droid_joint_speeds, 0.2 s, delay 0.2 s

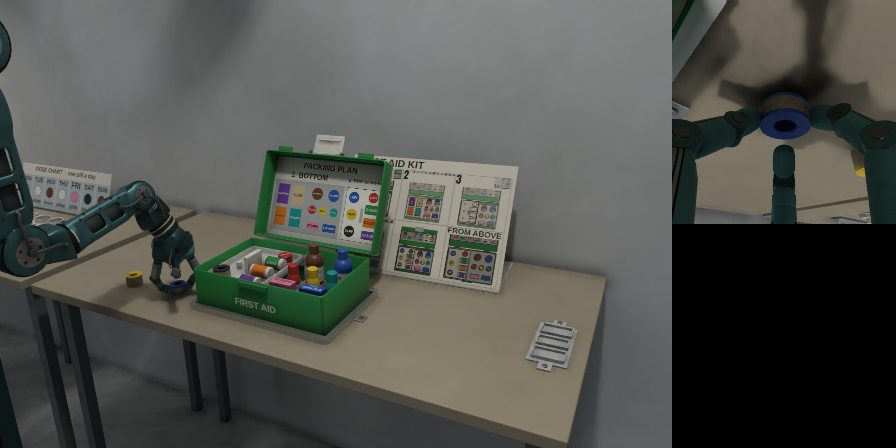R joints -60 -4 106 -22 -75 -101, 258 317 832, -12 39 -91, -97 16 20, 35, tips 0 -28 153, 26 15 155, -17 10 153. Torso joints 745. Base. Camera 680 -907 1391, -3 94 -33, 100 3 -3

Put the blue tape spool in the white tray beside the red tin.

[0.26, 0.49, 0.07, 0.16, -0.46, -0.39, 0.78, 0.000, 0.000, 0.000, 0.000, 0.000, 0.000, 0.000, 0.000, 0.000, 0.000, 0.000, 0.000, 0.00]
